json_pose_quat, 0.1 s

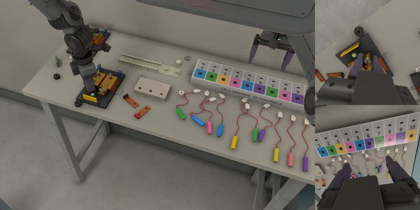R 367 -154 185, 0 0 -100, 0 -100 0, 94. L 179 420 46, 0 1 -100, 69 73 1, 26. Base. Camera -435 -39 819, 61 20 -77, 33 -94 2
{"right": {"position": [0.367, -0.154, 0.185], "rotation": [0.000, -1.000, 0.000, 0.000], "gripper": 0.094}, "left": {"position": [0.179, 0.420, 0.046], "rotation": [0.001, -0.371, -0.929, -0.004], "gripper": 0.026}, "base": [0.000, 0.000, 0.000]}

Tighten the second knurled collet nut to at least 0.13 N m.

{"left": {"position": [0.180, 0.420, 0.046], "rotation": [0.001, -0.236, -0.972, -0.004]}}
